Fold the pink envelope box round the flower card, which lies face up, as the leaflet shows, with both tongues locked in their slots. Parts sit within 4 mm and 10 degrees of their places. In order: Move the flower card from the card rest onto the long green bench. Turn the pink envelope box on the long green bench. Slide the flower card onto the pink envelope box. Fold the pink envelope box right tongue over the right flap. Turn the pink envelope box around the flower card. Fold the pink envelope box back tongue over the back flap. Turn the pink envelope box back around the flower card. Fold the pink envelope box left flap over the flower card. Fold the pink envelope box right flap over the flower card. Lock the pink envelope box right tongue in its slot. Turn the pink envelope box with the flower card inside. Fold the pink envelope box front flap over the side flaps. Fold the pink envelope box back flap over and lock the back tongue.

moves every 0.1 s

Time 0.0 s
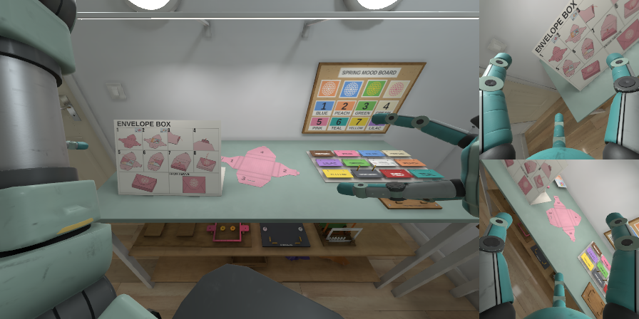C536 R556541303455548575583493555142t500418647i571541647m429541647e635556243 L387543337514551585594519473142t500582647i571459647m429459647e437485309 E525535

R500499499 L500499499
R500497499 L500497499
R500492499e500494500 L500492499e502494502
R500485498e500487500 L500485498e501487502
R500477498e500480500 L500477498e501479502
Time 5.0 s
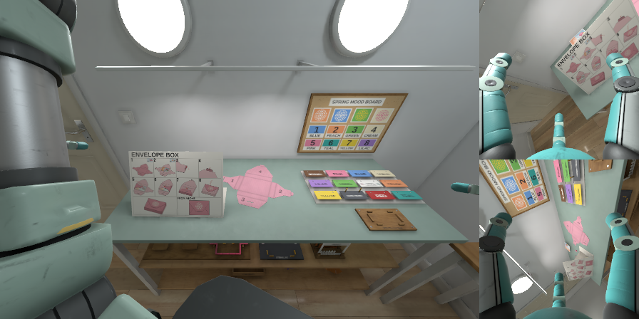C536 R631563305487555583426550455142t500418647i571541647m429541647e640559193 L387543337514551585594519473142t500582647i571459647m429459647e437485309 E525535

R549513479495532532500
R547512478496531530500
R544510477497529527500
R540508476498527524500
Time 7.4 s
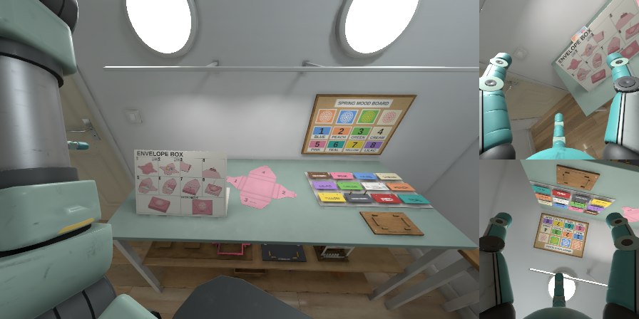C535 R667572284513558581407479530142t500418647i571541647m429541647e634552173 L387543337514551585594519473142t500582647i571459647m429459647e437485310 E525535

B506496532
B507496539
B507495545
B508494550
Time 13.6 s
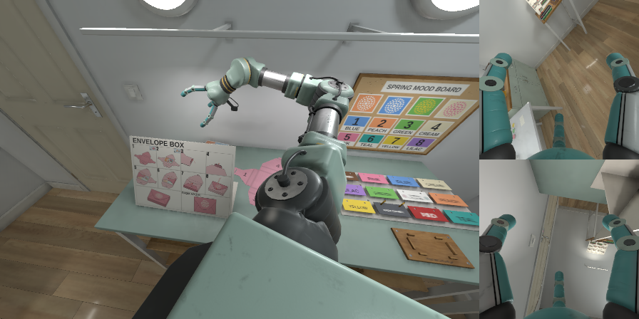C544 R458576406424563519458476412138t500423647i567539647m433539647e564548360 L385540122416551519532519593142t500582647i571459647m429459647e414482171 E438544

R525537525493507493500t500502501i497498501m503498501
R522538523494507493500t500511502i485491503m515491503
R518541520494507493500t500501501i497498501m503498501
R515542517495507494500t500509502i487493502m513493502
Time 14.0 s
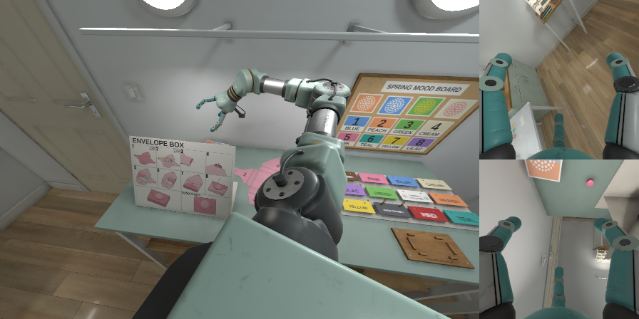C544 R468593416433572520447473420120t500429648i558533649m442533649e563549360 L385540122416551519532519593142t500582647i571459647m429459647e414482171 E438544

R511543514495506494500t500496498i507504497m493504497
R508544511495506494500
R504545509495506495500
R502545507496505495500
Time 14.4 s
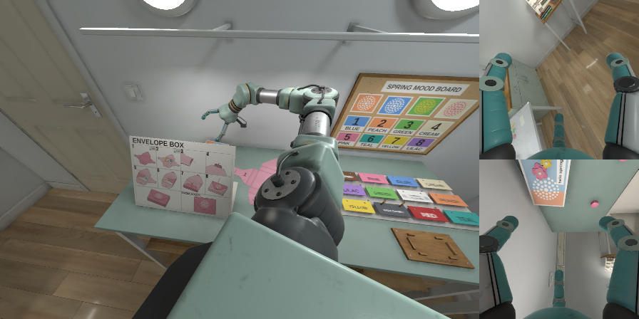C544 R470611421440577519439471426130t500427647i563536647m437536647e558553362 L385540122416551519532519593142t500582647i571459647m429459647e414482171 E438544

R501545506496505495500i502501500m498501500
R501542506497505496500
R501528503498504497500
R501512501
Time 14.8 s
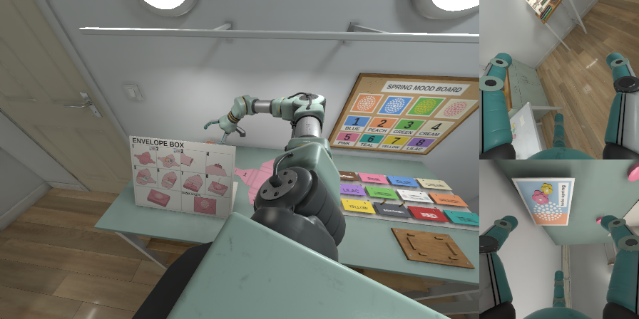C544 R471625423444581519434471430133t500426646i564537647m436537647e553559364 L385540122416551519532519593142t500582647i571459647m429459647e415482171 E438544

hold
hold
hold
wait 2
R500497498
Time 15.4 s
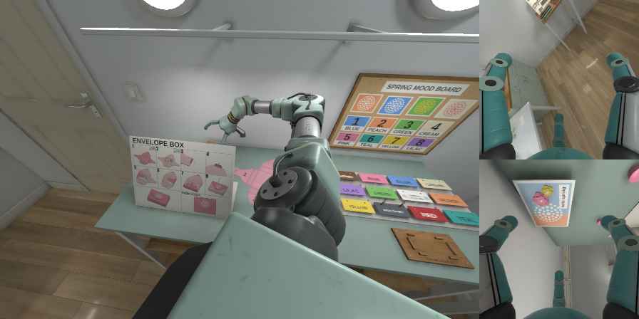C544 R471625423445581520434472430133t500426646i564537647m436537647e553559364 L385540122416551519532519593142t500582647i571459647m429459647e414482171 E438544

R500496497
hold
R500497498
hold
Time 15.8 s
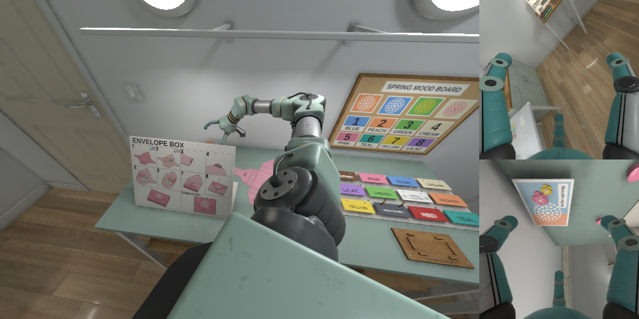C544 R471624423445581520434472430133t500426646i564537647m436537647e553559364 L385540122416551519532519593142t500582647i571459647m429459647e414482171 E438544

hold
hold
R502510505500499500500
R503523512500498500500
R504531515
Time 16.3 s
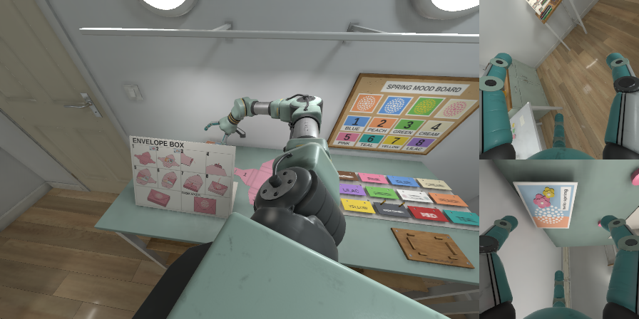C544 R471628425445581519435472430133t500426646i564537647m436537647e551562365 L385540122416551519532519593142t500582647i571459647m429459647e414482171 E438544

R503530515500498501500
R502526511
R501521506
R500516502
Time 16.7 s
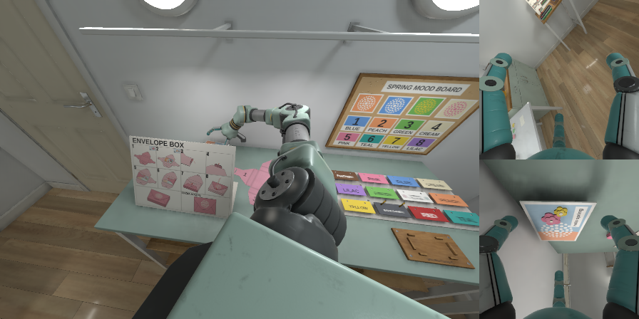C544 R472639429443581517437471428133t500426646i564537647m436537647e545569366 L385540122416551519532519593142t500582647i571459647m429459647e415482171 E438544

R500513499
R499511499
R500509499
R499505497500501500500
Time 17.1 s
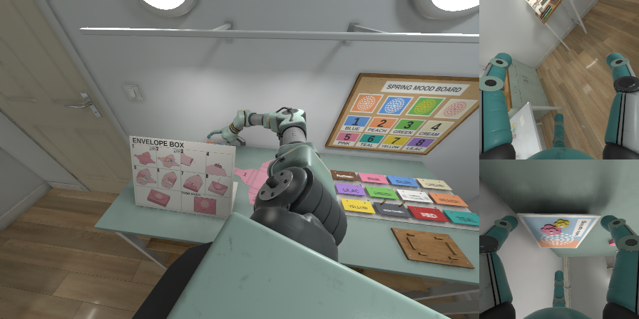C544 R471644430443581517436471429133t500426646i564537647m436537647e543572366 L385540122416551519532519593142t500582647i571459647m429459647e415482171 E438544

R498501495500502500500
R497499494500504499500
R497498494500505499500
R496497494500506500500
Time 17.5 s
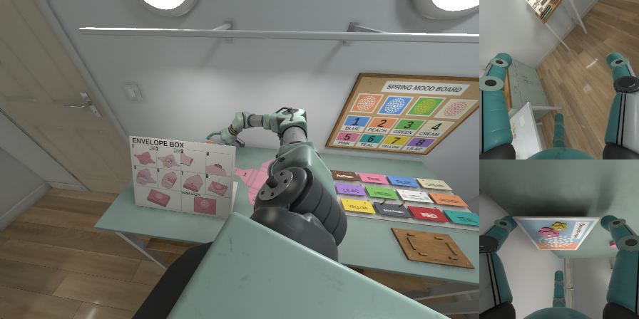C544 R470645428445581520433471431133t500426646i564537647m436537647e544571366 L385540122416551519532519593142t500582647i571459647m429459647e415482171 E438544

R495498494500506500500
R496498494500505500500
R496498495500504500500
hold
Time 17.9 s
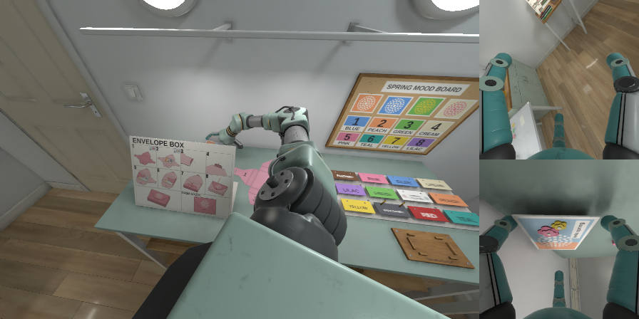C544 R469645427446581523429471436133t500426646i564537647m436537647e545570366 L385540122416551519532519593142t500582647i571459647m429459647e415482171 E438544

hold
hold
R500498501501501501500
R498498503
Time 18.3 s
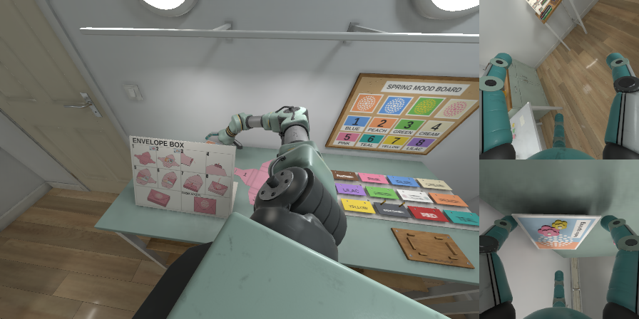C544 R468645427446581524428471437133t500426646i564537647m436537647e545570366 L385540122416551519532519593142t500582647i571459647m429459647e415482171 E438544

R490498507501501500500
R481497509
R475498510
R475498510e469509504
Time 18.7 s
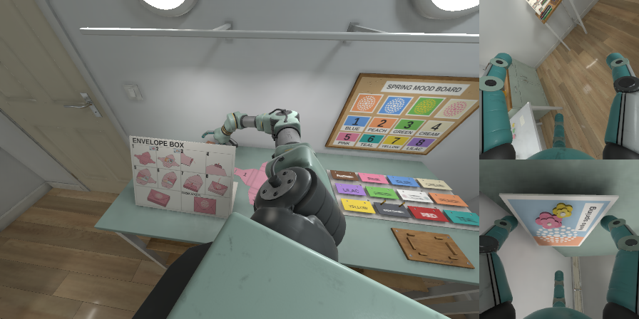C544 R461645431447581525428471437133t500426646i564537647m436537647e539573366 L385540122416551519532519593142t500582647i571459647m429459647e414482171 E438544

R480498508
R486497506
R493498503
hold
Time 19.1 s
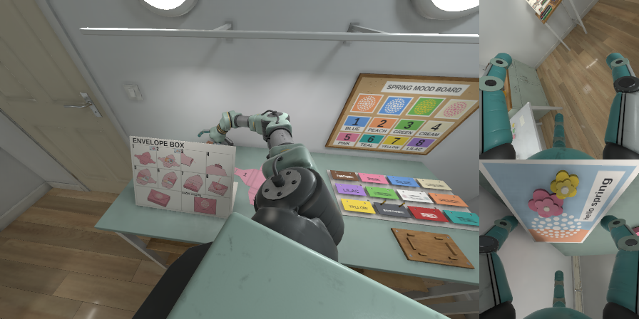C544 R456645433447581525428472437133t500426646i564537647m436537647e531575367 L385540122416551519532519593142t500582647i571459647m429459647e415482171 E438544

hold
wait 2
R502499499t500506500i493496500m507496500
Ri491495500m509495500
R502499499i496498500m504498500
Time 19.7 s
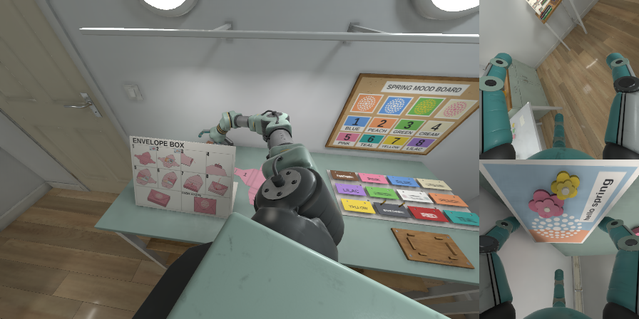C544 R456645433447581525428472437125t500429647i561535647m439535647e531575367 L385540122416551519532519593142t500582647i571459647m429459647e415482171 E438544

Rt500499500m504498500
Rt500501501i497497501m503498501
Rt500502501i493495501m505497501
Rt500505501i492495501m506497501
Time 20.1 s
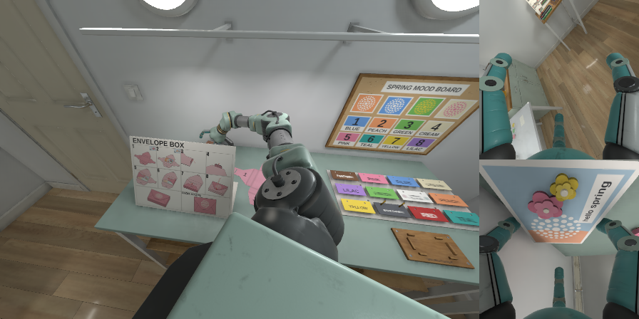C544 R457645433447581525428472437117t500430647i557534647m445532647e531575367 L385540122416551519532519593142t500582647i571459647m429459647e415482171 E438544

Rt500506500m505497500
Rt500507501
Ri495494501
Rt500505501
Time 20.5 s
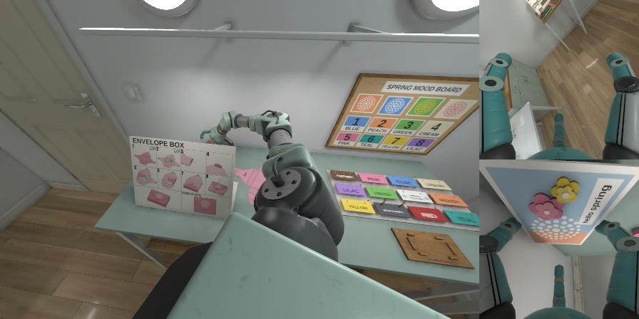C544 R457646433447581525428472437112t500431647i555535647m450529647e531575367 L385540122416551519532519593142t500582647i571459647m429459647e415482171 E438544

Ri496493500
hold
Rt500504500i498493500m499500500
Rt500503500i498495500m498501500
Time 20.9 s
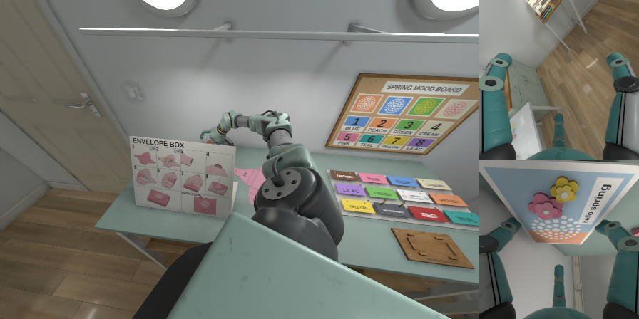C544 R457645433447581525428472437112t500431647i556534646m450529647e531575367 L385540122416551519532519593142t500582647i571459647m429459647e415482171 E438544

Rt500502500i499496501m497502500
R501494497i498497501m497502500
R501490495m497502500
R502485493t500504501i495496501m501500500
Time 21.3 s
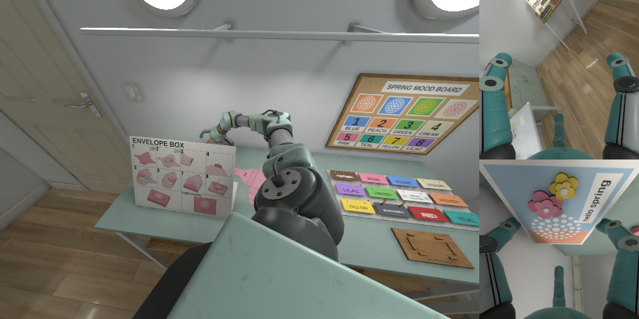C544 R457644433447581525427472437116t500431646i558534647m447531647e532574367 L385540122416551519532519593142t500582647i571459647m429459647e415482171 E438544

R503482490t500505501i493495501m503498500
R506478487t500506501i493494501m504498500
R511477483t500507501i493493501m504497500
R519479478
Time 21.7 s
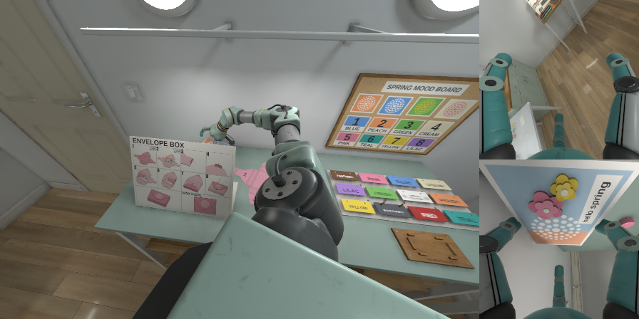C544 R459637429447581525427472437112t500431647i556534647m450529647e539569367 L385540122416551519532519593142t500582647i571459647m429459647e415482171 E438544

R526483475
R531486473t500506500i495493500m500501500
R533488472t500505500i496494500m498501500
R534489472t500504500i497495500m497502499
